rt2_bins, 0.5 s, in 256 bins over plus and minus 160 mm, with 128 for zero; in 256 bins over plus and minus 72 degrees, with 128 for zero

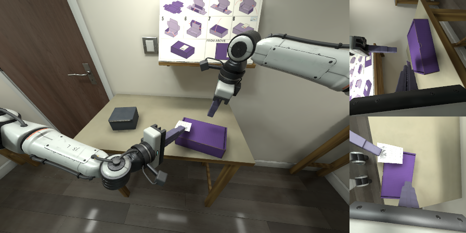R 557 -80 150, 16 11 -98, 96 -23 14, 0. L 471 37 121, 83 -50 -25, -24 9 -97, 0. Base. Camera 154 13 458, 75 12 -65, 15 -99 0

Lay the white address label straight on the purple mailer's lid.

0 128 128 128 128 128 128 255 136 64 124 128 133 119 255 128 128 128
